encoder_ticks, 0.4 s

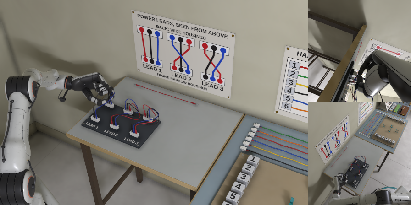R joints -52 55 72 -110 107 16, 630 306 831, 12 -95 -30, 99 11 5, 0, tips 23 56 155, 26 77 157, 10 64 89, -15 61 79, -31 59 72. Torso joints 380. Base. Camera -66 -1007 2030, 45 62 -64, 78 -62 -6
1452,2672,2868,792,3268,2235,0,23,56,155,26,77,157,10,64,89,-15,61,79,-31,59,72,380,0,0,2048

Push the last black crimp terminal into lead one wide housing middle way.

1452,2675,2872,794,3267,2240,0,31,80,139,31,55,143,10,64,89,-15,61,79,-31,59,72,379,0,0,2048
